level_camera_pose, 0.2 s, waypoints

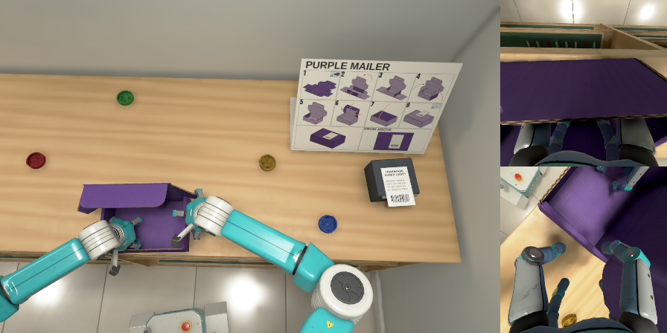R -142 919 197, -34 91 22, 4 -23 97, 73, tips 0 -42 123, 42 0 123, 0 45 123, -42 0 123. L -339 1004 161, -2 97 24, -71 16 -69, 41, tips 0 27 123, 26 0 122, 0 -28 123, -28 0 123. Base. Camera 1845, 1 94 34, 100 -1 0
R464730299466591522504477597073t500500500i500500500m500500500r500500500 L415751290498597524429516431041t500500500i500500500m500500500r500500500 B500500500

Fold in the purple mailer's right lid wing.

R457727292466591522503477597072m500498500r499500500 L415754290499597524429516431047t500506502i508500503
